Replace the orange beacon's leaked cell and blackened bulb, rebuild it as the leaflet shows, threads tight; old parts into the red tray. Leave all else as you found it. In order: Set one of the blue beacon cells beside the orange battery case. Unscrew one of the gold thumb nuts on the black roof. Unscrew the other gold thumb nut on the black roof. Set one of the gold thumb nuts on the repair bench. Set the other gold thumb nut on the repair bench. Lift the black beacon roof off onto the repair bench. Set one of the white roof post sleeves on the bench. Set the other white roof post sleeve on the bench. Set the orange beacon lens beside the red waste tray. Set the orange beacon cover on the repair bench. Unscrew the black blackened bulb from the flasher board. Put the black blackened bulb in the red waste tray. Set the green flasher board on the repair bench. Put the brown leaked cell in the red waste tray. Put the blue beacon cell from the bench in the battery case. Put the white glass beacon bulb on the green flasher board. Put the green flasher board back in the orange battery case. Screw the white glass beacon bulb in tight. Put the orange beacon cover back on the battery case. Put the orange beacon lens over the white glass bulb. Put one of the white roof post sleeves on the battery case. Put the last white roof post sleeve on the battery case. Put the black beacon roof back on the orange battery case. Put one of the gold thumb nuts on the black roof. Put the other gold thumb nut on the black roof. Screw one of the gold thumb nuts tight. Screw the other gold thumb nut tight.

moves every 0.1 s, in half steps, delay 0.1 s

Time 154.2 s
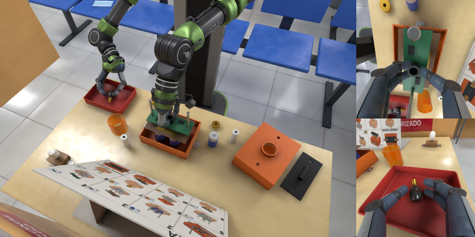C555 R429665393490547412401500511033t500475645i512525646m488525647e467575474 L491644348503600506461507408013t500515643i512484646m488485645e553573425

L503406504t500477489i500521491m500520492
L503390504m500519492
L502384501t500478489
L506386496502498501500i500520491
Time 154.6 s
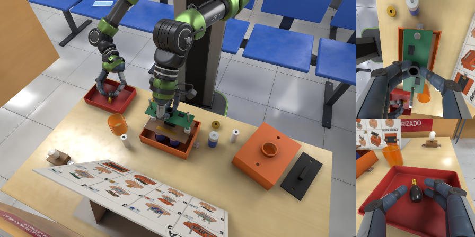C555 R429664393490547412401500511034t500474645i512526647m488525647e467575474 L491628348503600506461506408014t500515644i512484646m488485646e554574426

L527408469502490501500t500479490i500520492m500518492
L555440436500480500500i500519492
L579478406501472498500
L594508389501468498500
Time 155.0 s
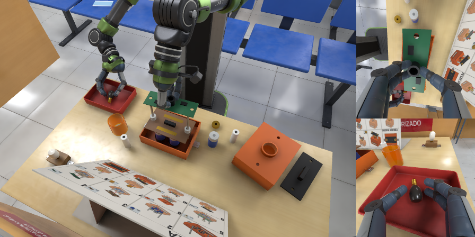C555 R429664394490547412401500511034t500474645i512526647m488525647e467575474 L498617340502600506469507405014t500515644i512483646m488485646e553573422

L594546390500470500500t500480491m500517493
L585580399500472500500
L571610417498476499500
R501498503 L560628430498480499500
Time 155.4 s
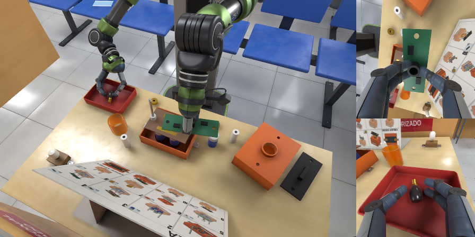C555 R429664393490547412401500511034t500474645i512526647m488525647e467575474 L510625324501600508483508402014t500515644i512483646m488485646e552571413

L553638439498482499500
L547640447498484499500
L534632463497488501500
L520622479
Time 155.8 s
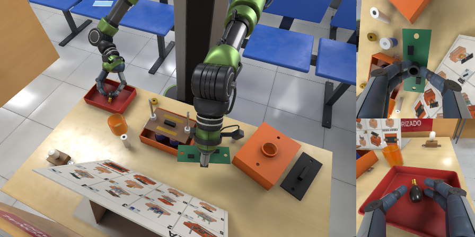C555 R429664394490547412401500511034t500474645i512526647m488525647e468575474 L519647314501600508493508401014t500515644i512483646m488485646e551567403

L508608493
L502594501
L500564504
L500536504
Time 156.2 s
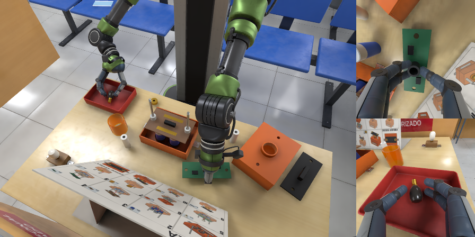C555 R429664393490547412401500511034t500474645i512526647m488525647e468575474 L521666312500600508495508400014t500515644i512483646m488485646e547561393

hold
hold
hold
hold
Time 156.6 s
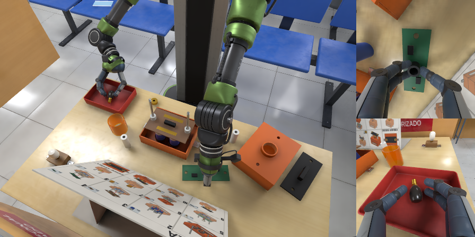C555 R429664393490547412401500511034t500474645i512526647m488525647e468575474 L521668312500600507495507400014t500515644i512483646m488485646e547560391

L501500503t500481492
hold
hold
Lt500490496i500510497m500508497
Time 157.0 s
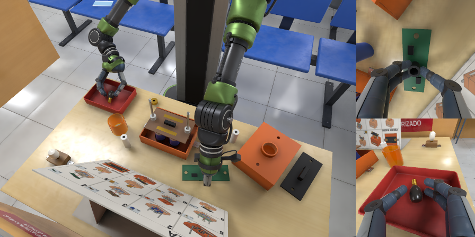C555 R429664394490547412401500511034t500474645i512526647m488525647e468575474 L521668312500600507495507400016t500517645i512483647m488484646e546559391

Lt500499500i500500501m500499500
Lt500501500i500498500m500498500
Lt500502500i500497500m500497500
Lt500503500i500497500m500497500
Lt500507500i500493500m500492500
Lt500508501m500492501
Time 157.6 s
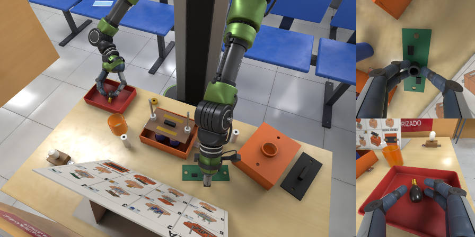C555 R429664393490547412401500511034t500474645i512526647m488525647e468575474 L521668312500600507495507400023t500520645i512479647m488481646e546559391

hold
hold
Lm500499500
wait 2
L499480502
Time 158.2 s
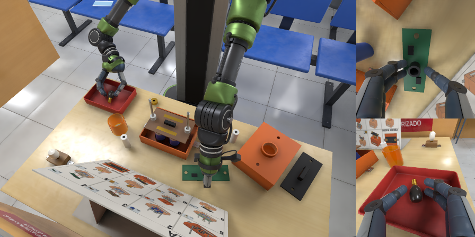C555 R429664393490547412401500511034t500474645i512526647m488525647e468575474 L521668312500600507495507400034t500526645i512475647m488475647e546559391

L499450502
L494412512500502500500
L481382529500506500500
L468362546500512500500
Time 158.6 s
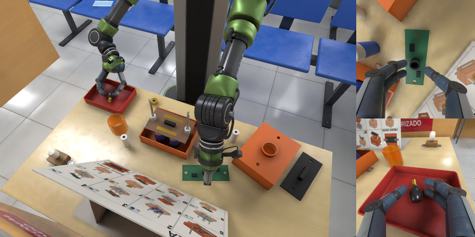C555 R429664393490547412401500511034t500474645i512526647m488525647e468575474 L519654314500600507493507400035t500526645i512474646m488475647e550566401

L457354559500516500500
L451350567500518500500
L446352571500520500500
L438372583497522501500
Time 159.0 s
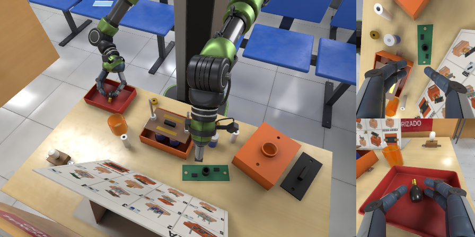C555 R429664394490547412401500511034t500474645i512526647m488525647e468575474 L511631324501600505483505402035t500526645i512474646m488475647e553571414

L423406600497528501500
L417464611499530502500
L417528606500530500500
L430584590500524500500
